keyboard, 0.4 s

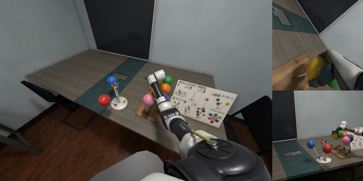R 195 551 687, 17 97 17, 1 -17 98, 81, tips 15 1 125, 21 98 126, 4 96 125, -12 95 122, -27 92 108. Base. Camera 750, 0 69 72, 100 0 0

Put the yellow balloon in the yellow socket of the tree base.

> r35 s1 x14 thumb 0 -4 -1 index 0 2 -1
